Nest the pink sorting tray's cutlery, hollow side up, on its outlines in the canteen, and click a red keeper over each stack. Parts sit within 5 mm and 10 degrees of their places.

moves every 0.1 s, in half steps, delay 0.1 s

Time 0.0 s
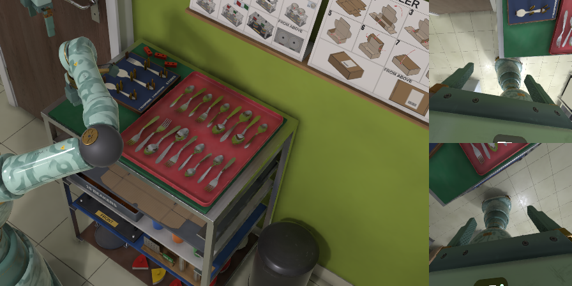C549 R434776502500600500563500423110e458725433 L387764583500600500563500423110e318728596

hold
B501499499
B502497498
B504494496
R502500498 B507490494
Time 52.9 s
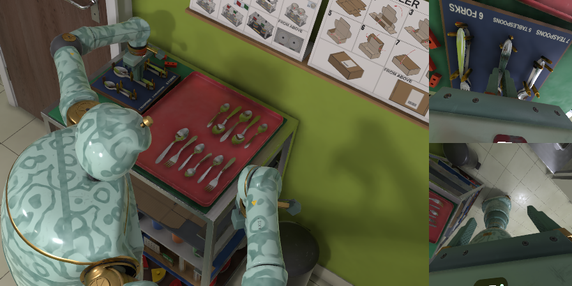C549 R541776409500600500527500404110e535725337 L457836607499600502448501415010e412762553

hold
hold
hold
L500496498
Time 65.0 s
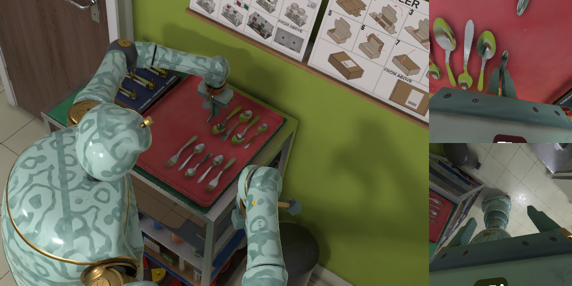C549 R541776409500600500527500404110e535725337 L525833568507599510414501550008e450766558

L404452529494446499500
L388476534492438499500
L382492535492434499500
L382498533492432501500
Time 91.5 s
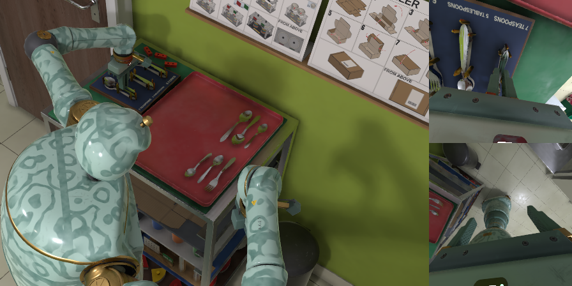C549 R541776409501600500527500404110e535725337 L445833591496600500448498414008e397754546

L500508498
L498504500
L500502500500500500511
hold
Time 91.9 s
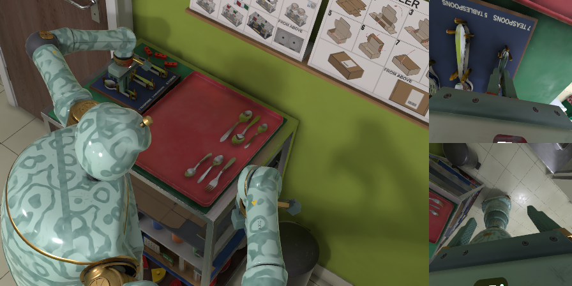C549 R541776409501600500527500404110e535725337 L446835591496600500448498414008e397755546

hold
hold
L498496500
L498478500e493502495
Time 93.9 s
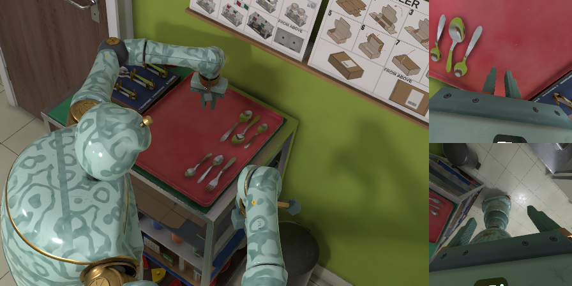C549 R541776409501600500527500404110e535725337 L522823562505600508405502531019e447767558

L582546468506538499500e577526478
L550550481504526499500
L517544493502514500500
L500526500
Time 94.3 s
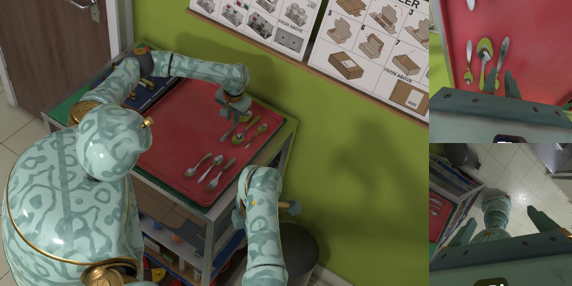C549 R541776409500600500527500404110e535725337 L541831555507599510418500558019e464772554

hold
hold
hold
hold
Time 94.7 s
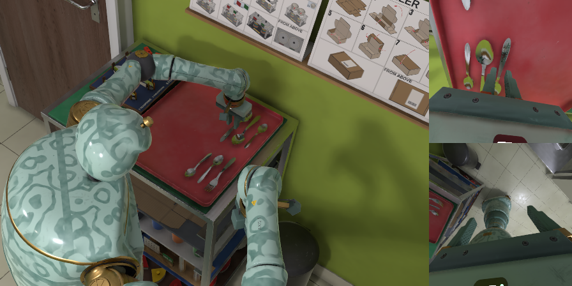C549 R541776409501600500527500404110e535725337 L541835555508599510420500559019e465773553

hold
L498498500500502500500
L498498500
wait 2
L498510502
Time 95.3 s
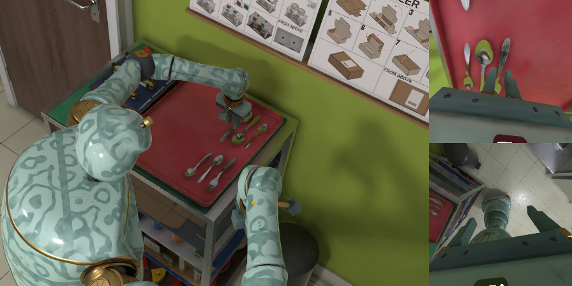C549 R541776409500600500527500404110e535725337 L541834555508599510420500560019e464773553

L498520502502498498500
L500522500
L500520498500500500500
L498516498
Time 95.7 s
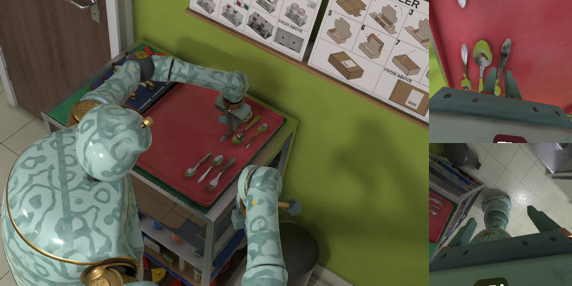C549 R541776409500600500527500404110e535725337 L541838555509599511419500559019e464774553

L500508500
L500504500
L500502498500500500489
L498500500
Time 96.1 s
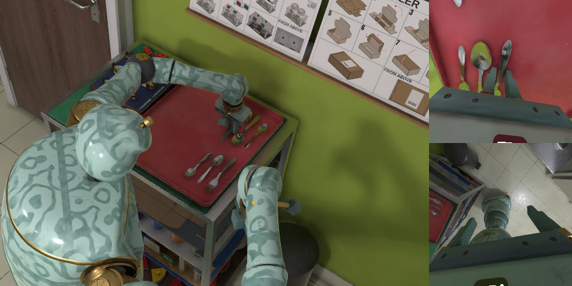C549 R541776409500600500527500404110e535725337 L541841555508599511420500560019e465776553

hold
L498498500500500500496
L500494500500500500496
L500478500
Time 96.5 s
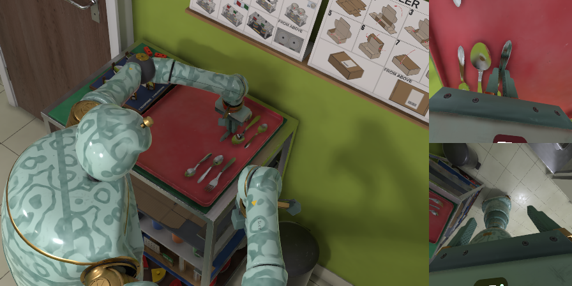C549 R541776409500600500527500404110e535725337 L541841555508599511420500560010e465776553

L498456500500498500500
L487430506498486498500
L471414517498474498500
L439428535496462499500
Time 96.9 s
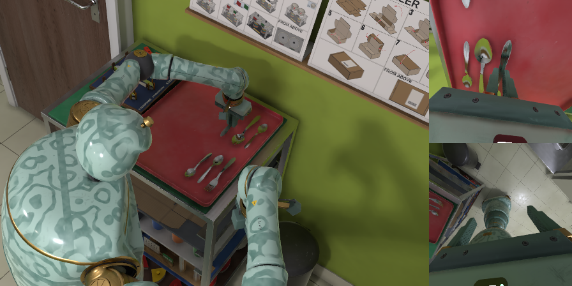C549 R541776409500600500527500404110e535725337 L540832556508599511417501556010e463772554

L414454552494454499500
L399476562492448499500
L396492565494442501500
L396500565494438501500
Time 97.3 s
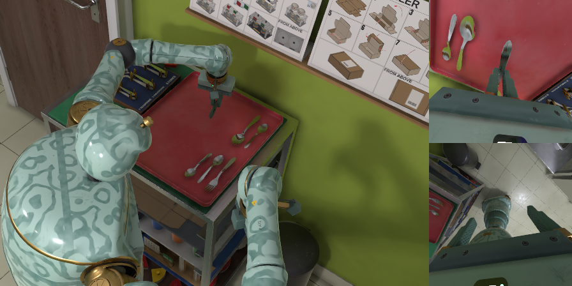C549 R541776409500600500527500404110e535725337 L523820566506599509403504525010e447766558

L394500565494436501500
L392498566494436501500
L393498563496436503500
L395498563496436503500
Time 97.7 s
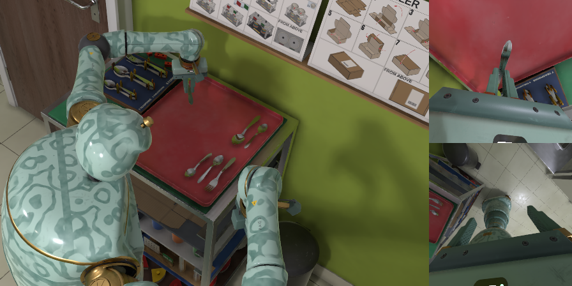C549 R541776409500600500527500404110e535725337 L500821581503600506403504477010e429762558

L395498563496438503500
L395500563498442502500
L397500563499448504500
L403502560499456504500
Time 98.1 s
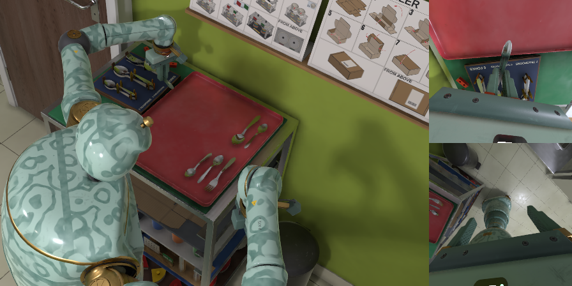C549 R541776409500600500527500404110e535725337 L476821595499600503424501435010e416759555

L412508554500464502500e477502494
L437516537502474502500e485502495
L465520520502486502500e496504501
L485512509500494502500e500504500
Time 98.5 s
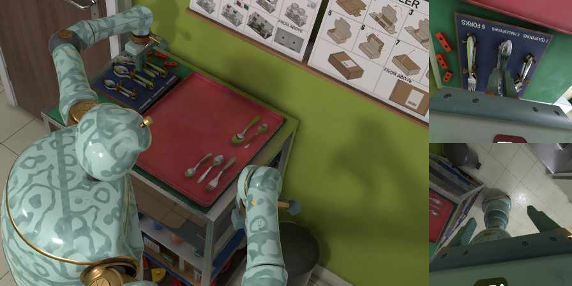C549 R541776409501600500527500404110e535725337 L458823606497600501446499416010e411758553

L496502503e502496500
Le500498500
hold
hold
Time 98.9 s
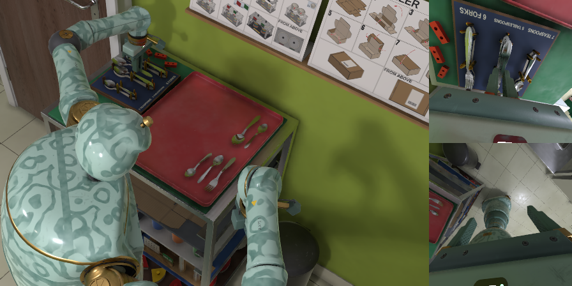C549 R541776409500600500527500404110e535725337 L456825607496600501448499415010e411758553

L502512500
L504522499
L502524500
L500522498
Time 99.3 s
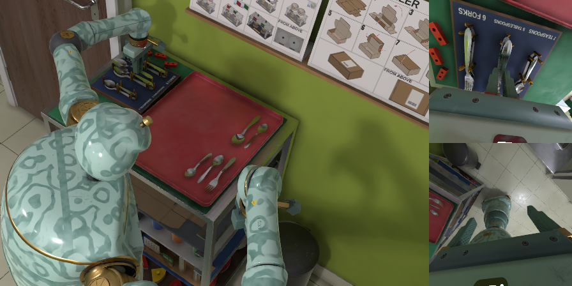C549 R541776409500600500527500404110e535725337 L457827607496600501448499415010e412759553

L500520498
L500520500
L498516500
L500508500
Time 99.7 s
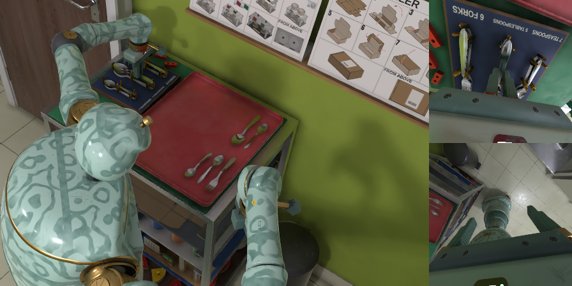C549 R541776409501600500527500404110e535725337 L457832607496600501448499415010e413759554

L500504498
L500502498500500500510
L500502498500500500508
L500502500
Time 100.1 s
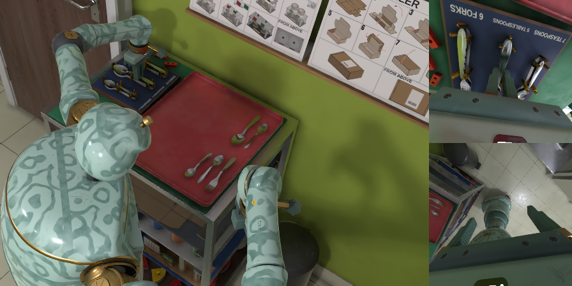C549 R541776409501600500527500404110e535725337 L457834607496600501448499415014e413759554

hold
L500494500
L500474498
L503456491500496500500
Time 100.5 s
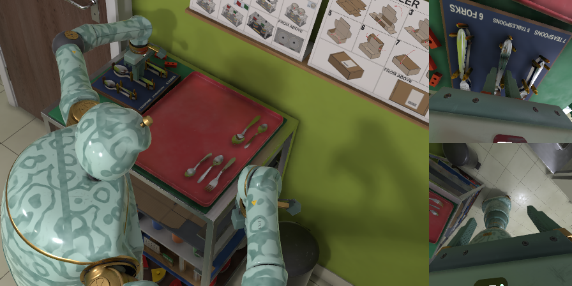C549 R541776409500600500527500404110e535725337 L457834607496600501448499415018e413759554

L524452463500486500500
L547458431500474500500
L561474408498464502500
L570490399498458502500
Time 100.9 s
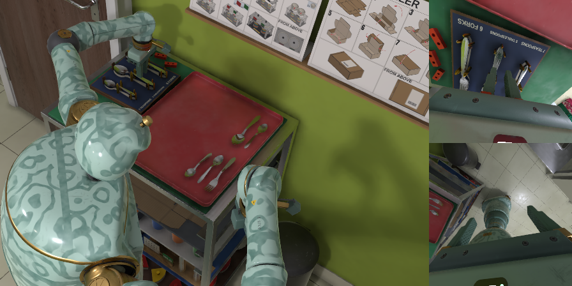C549 R541776409501600500527500404110e535725337 L462824599496600501457499410018e410757553

L573500396498452500500
L573502394498448500500
L573500392498446502500
L573500392498444502500
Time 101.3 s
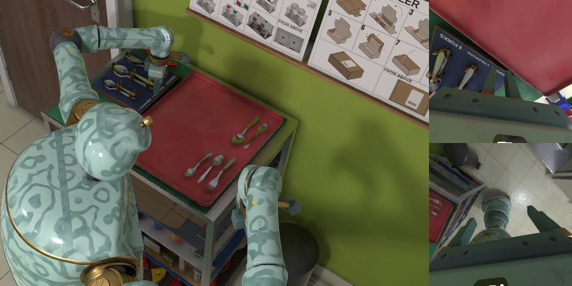C549 R541776409500600500527500404110e535725337 L478823577495600499491498400018e413757554

L573502392498444502500
L573502392496444503500
L573502392496444503500
L571500392499446504500
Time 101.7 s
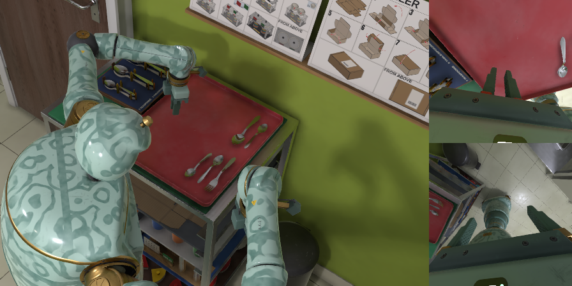C549 R541776409501600500527500404110e535725337 L493823553493600495533497406018e425761557

L571502392501450504500e592526502
L569508397501452504500e593516498
L562528410498458502500e586522491
L550550424498466502500
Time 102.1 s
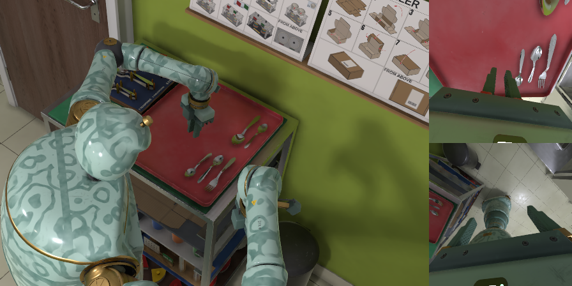C549 R541776409501600500527500404110e535725337 L509824530492599492566499425018e445767558

L529554454498476502500
L509546482500486500500
L500526498
L498508500500498498500
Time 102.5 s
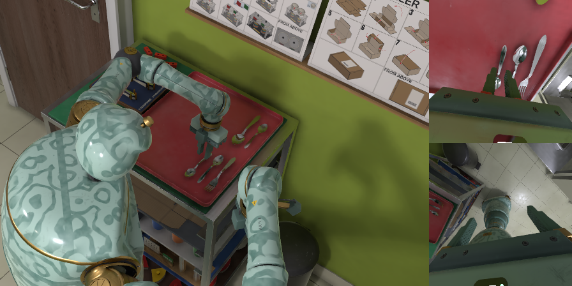C549 R541776409500600500527500404110e535725337 L516834519492599490579501439018e456773556

hold
hold
L498508502
L499518504498500500500
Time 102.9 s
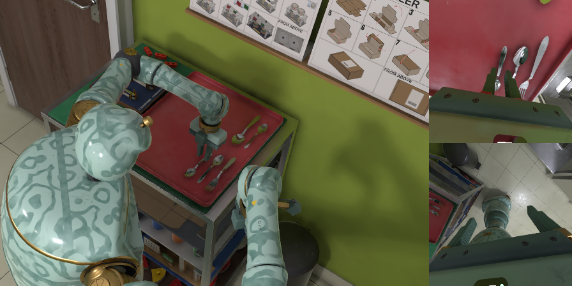C549 R541776409500600500527500404110e535725337 L516836519493599490580500440018e455773556

L498522502
L500520500
L500514500
L498508500
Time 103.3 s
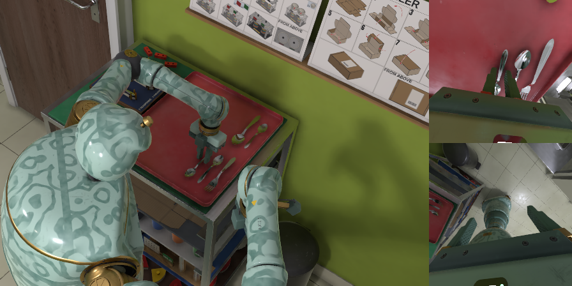C549 R541776409500600500527500404110e535725337 L516840519492599489580500440018e455775555

L498504498
L500502500500500500488
L500500500
hold
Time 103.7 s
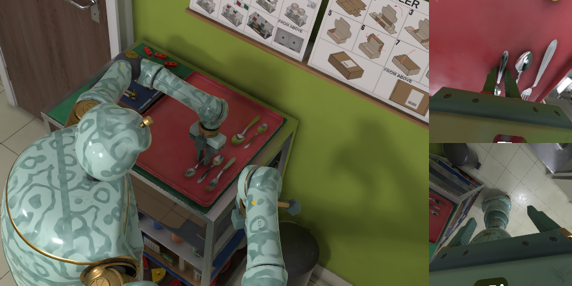C549 R541776409500600500527500404110e535725337 L516841519492599489580500440010e455776555

hold
L500494500
L500476500500500500497
L498456500500502500500
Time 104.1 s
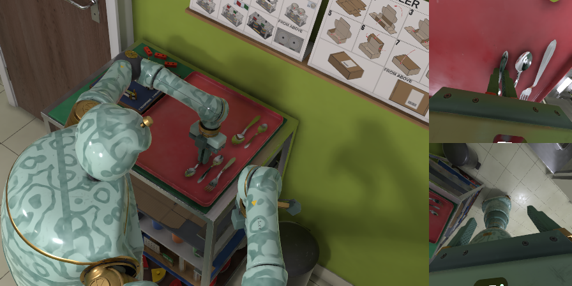C549 R541776409500600500527500404110e535725337 L516840520492599489580500440008e455776555

L488432512502512498500
L474416527502524498500
L448430552500534498500
L426456574499542496500
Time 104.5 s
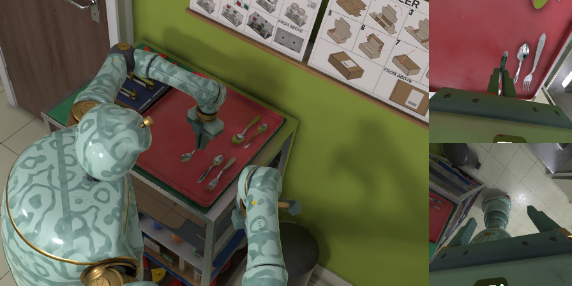C549 R541776409500600500527500404110e535725337 L512825524493599491571499430008e451770557

L415480586499548496500
L412494588501552496500
L412498588501554496500
L410500589502556498500
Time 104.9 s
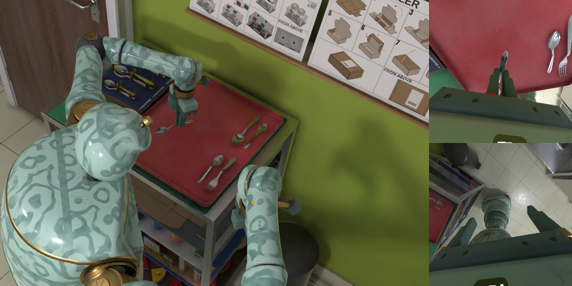C549 R541776409500600500527500404110e535725337 L494822542494600494541497409008e429763558

L410500589504558497500
L412498588504558497500e422478471
L414498588502556498500e430488470
L412498588502556498500e440492470
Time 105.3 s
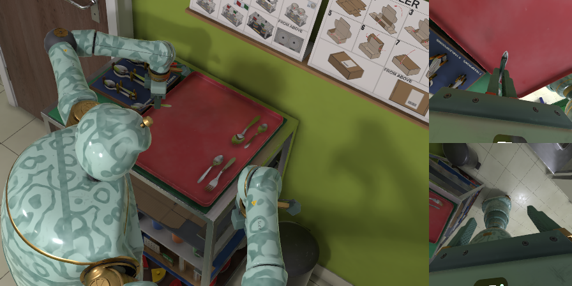C549 R541776409500600500527500404110e535725337 L475822562496600498499498400008e409756552

L412498586502552500500e446496471
L413500584504548499500e457504475
L419504581504542499500e466510480
L426508574502534500500e477512486
